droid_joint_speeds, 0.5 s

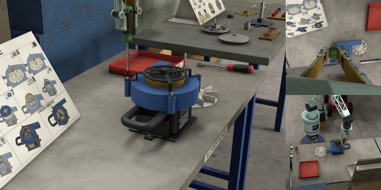R joints 3 31 89 0 59 41, 831 -49 323, 0 0 -100, -70 -72 0, 30. Torso joints 104. Base. Camera 817 1107 603, -3 -92 -40, -100 3 0

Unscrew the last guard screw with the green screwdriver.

[0.00, 0.00, 0.00, 0.01, 0.00, 1.53, 1.00, 0.000, 0.000, 0.000, 0.000]
